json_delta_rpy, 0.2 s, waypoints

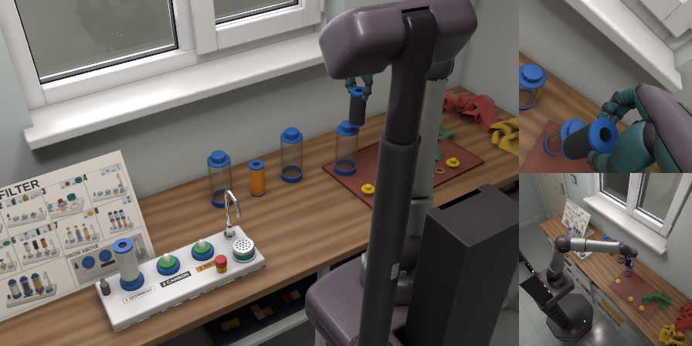R 554 -273 1102, 1 0 -100, 100 -1 1, 39, tips 15 19 124, 24 73 125, 6 73 125, -10 42 56, -22 42 51. Base. Camera -507 595 1868, 70 -37 -61, -49 -87 -4

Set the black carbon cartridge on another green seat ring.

{"arm": {"position": {"x": 15.8, "y": 151.5, "z": 0.0}, "rotation": {"roll": 0.2, "pitch": 0.7, "yaw": 0.1}, "grip": 0.26, "thumb": {"thumb_x": 1.0, "thumb_y": 11.1, "thumb_z": -1.8}, "index": {"index_x": -1.3, "index_y": -6.4, "index_z": -1.1}, "middle": {"middle_x": 0.8, "middle_y": -4.7, "middle_z": -1.9}, "ring": {"ring_x": -0.2, "ring_y": 0.2, "ring_z": -0.1}, "little": {"little_x": 1.1, "little_y": -1.8, "little_z": 1.3}}, "base": {"forward": -0.2, "left": -0.5, "turn_left": 0.0}}
